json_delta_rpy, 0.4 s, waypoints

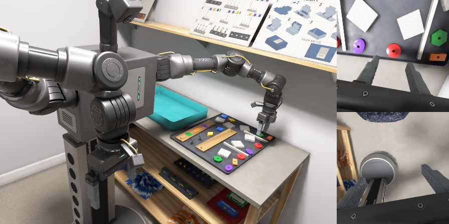R 421 -258 300, 1 0 -100, 13 -99 0, 110. L 469 696 103, 0 -1 -100, 20 98 -1, 54. Base. Camera 779 -526 733, -56 70 -44, 75 66 9

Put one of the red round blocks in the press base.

{"right": {"position": {"x": -0.8, "y": -1.2, "z": -0.6}, "rotation": {"roll": 0.0, "pitch": 0.1, "yaw": 0.0}}, "left": {"position": {"x": 2.4, "y": 1.7, "z": -84.7}, "rotation": {"roll": 0.3, "pitch": -0.3, "yaw": 0.0}}}
